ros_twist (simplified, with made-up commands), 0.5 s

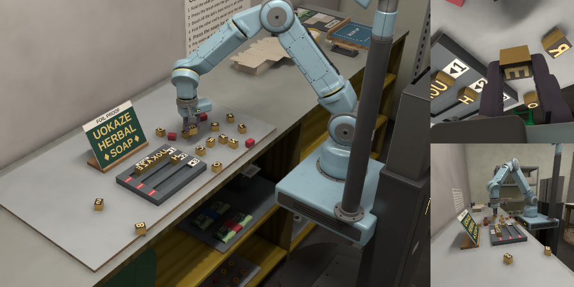R 495 262 89, 0 0 -100, -45 -90 0, 26. Camera -496 1366 1064, 51 -64 -57, -78 -62 0

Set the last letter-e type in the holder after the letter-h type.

twist: {linear: {x: -0.037, y: 0.184, z: -0.003}, angular: {x: -0.01, y: 0.00, z: -1.50}}
gripper: {position: 0.000}
